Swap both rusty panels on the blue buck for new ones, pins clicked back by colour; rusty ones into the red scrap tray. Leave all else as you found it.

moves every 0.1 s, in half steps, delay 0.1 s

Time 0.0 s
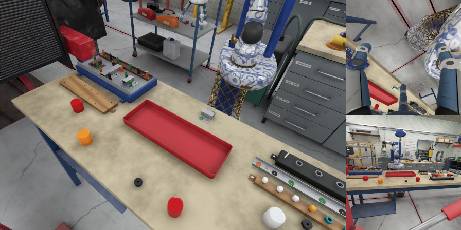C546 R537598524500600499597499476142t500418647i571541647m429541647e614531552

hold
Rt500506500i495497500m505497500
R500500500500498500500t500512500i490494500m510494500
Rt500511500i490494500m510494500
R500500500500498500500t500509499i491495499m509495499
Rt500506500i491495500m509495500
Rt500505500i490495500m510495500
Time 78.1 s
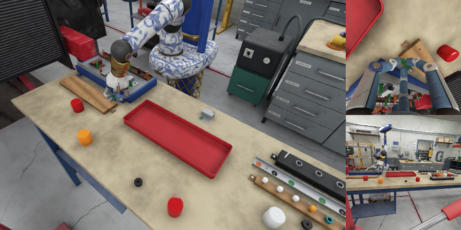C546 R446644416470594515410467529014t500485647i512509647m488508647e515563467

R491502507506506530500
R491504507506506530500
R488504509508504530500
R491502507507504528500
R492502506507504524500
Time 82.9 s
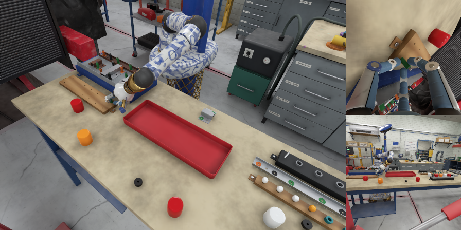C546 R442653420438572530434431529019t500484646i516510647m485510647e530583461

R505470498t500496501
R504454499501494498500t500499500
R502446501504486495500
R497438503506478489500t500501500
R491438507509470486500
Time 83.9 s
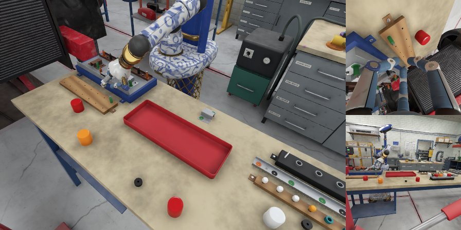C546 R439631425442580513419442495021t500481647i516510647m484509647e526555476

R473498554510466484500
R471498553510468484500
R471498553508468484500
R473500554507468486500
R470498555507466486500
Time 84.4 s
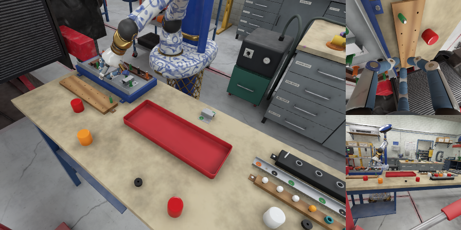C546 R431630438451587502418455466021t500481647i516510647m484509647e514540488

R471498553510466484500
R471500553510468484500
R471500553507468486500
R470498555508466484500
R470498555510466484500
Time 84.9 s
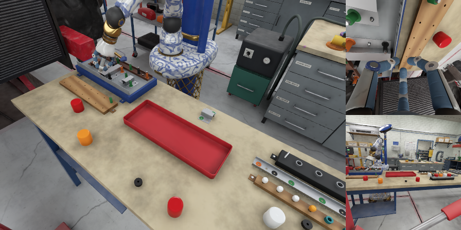C546 R424630451462592496426467441021t500481647i516509647m484509647e502533499

R471500553510466484500
R471500553508466484500
R469500553507468486500
R469500553509468486500
R471500553510466484500e467506503
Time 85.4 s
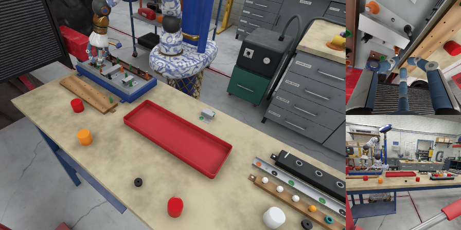C546 R416630465477597493445481419021t500481647i516509647m484509647e491530508

R469498553508466484500
R469500553508466484500
R473504546509468486500
R479508537508470488500
R486514523507472487500
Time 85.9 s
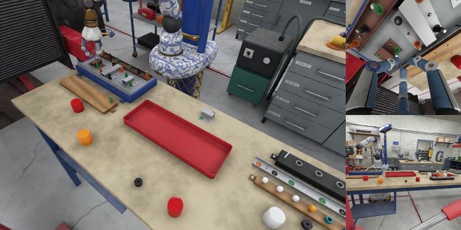C546 R408630480493600496474494404021t500481647i516509647m484509647e480533508

R494518511506478489500
R497518503505484493500
R499512502503490497500
R500506500
R501502498500498500500
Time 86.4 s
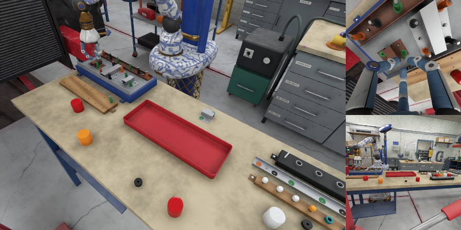C546 R407634482500600499489499401021t500481647i516509647m484509647e475535506

hold
hold
R504516501500502500500
R506534502
R504538499
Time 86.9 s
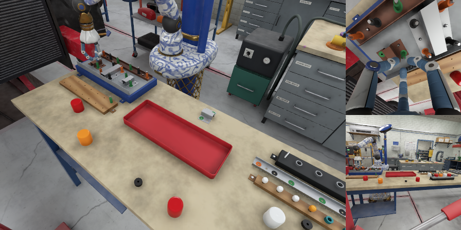C546 R407636482500600499489499401021t500481647i516509647m484509647e475535506

R502532501
R500520500
hold
hold
hold
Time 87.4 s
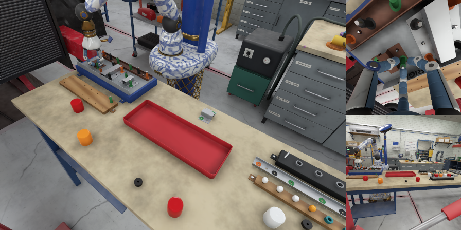C546 R408643482501600499489499401021t500481647i516509647m484509647e473537504

R502498501500498500500t500505500i495497500m505497500
hold
Rt500505500i495497500m505497500
Rt500505500i495497500m506497500
Rt500501500i495497500m502499500
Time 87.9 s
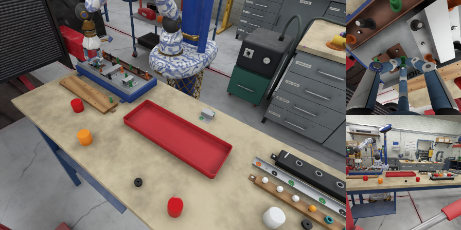C546 R408642482500600499490499401010t500487647i511507647m488506648e473537504

Rt500504498i494496497m506496497
Rt500513492i484490488m517490488
Rt500518490i479488484m523487484
hold
Ri481489486m521488485
hold
R500496500i481488486m521487485
R500488500
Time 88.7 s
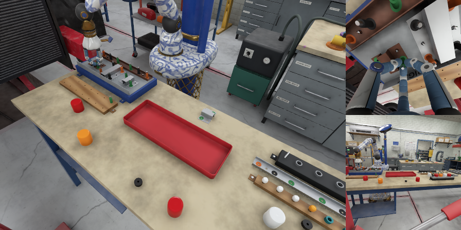C546 R408643482501600499490499401006t500488646i508505646m490506647e473537504

R500478500t500517490i480488485m522486484
R500472500t500520488i477486482m524485481
R500472500t500522487i475485480m527484479
R500486500t500520488i477486482m525484480
R499496502t500516491i481489486m520487485
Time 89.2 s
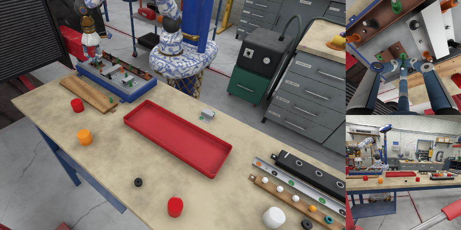C546 R408637482500600499490499401006t500488646i508505646m490506647e475536506

Ri481489487
hold
R500496500t500515492i483489488m519487487
R500484500t500514493i484490489m518488488
R499470497500498500500t500513493i485491490m516489489
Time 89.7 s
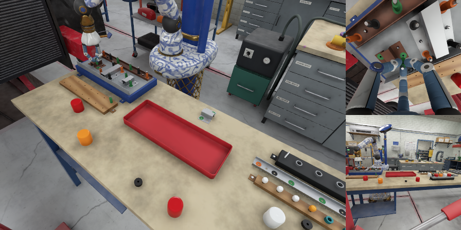C546 R408636482500600499490499401006t500488646i508505646m490506647e475535506

R495456485500490500500t500512494i486492491
R490452467500482500500i487492492m515489490
R481466438500476500500
R472484412500470500500i488492492m514490491e474534453
R467500400500468500500i487492491m515489490
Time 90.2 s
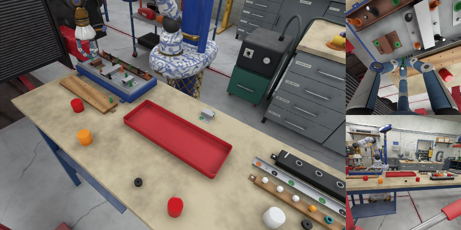C546 R404627470501600500507499400007t500488646i509505646m490506647e473538502

R469512402500468500500t500514493i485491490m517488489
R475534419498468499500t500515492i483490489m518487487
R481556440497468501500t500516491i483490488m519487486
R489564466497472501500
R496562486499478502500t500515492m519487487
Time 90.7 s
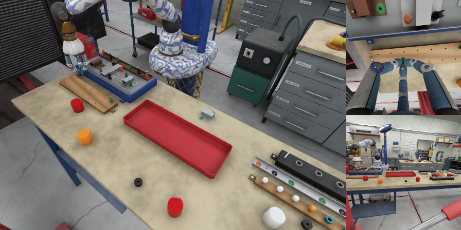C546 R399637451501600500536499407006t500488646i508505646m490506647e464551492

R501546498
R502532501t500513493i486491491m516488489
R499516502t500511494i488492492m514489490
Ri489493493m513490491
R500500500
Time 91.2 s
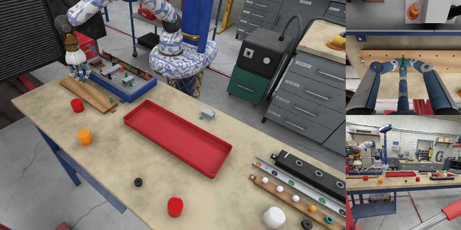C546 R398644450500600500540500408007t500487646i508505646m489505647e462553490

hold
hold
R502504501499498502500
R503508499500498506500
R503514499
R503516499
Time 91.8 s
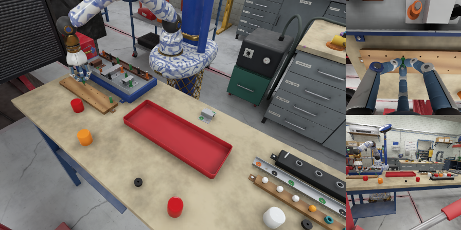C546 R399646450497600499541501409007t500488646i509505646m489505647e463552490

R500520500
R500518500
R500512500
hold
Rt499512494i488492493m514489491
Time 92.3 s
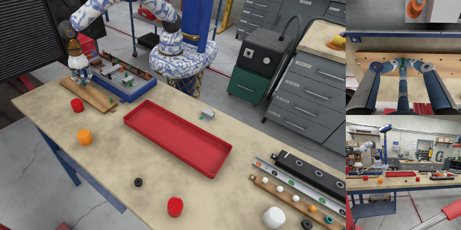C546 R399650450497600499540501409007t500488646i509505646m489505647e463553489

Rt499514493i486491491m516488489
Rt500511495i489493494m513491492
R500500500t500504499i496498498m505497498
R500498500t500499500i501500500m499500500
Rt500499500i501501500m499501500
Rt500498499i501501499m498501499
Rt500498499i502501499
R500496500t500495500i505503500m496502500
R500484500t500496500
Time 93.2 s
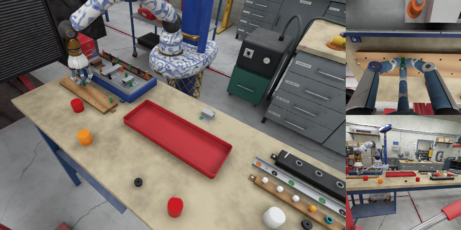C546 R399649450497600500540501409013t500484646i511507646m487507646e463553489

R499468502t500498500
R501450503i502501500m499501500
R501436509
R506436538
R508442568501500498500e527456539
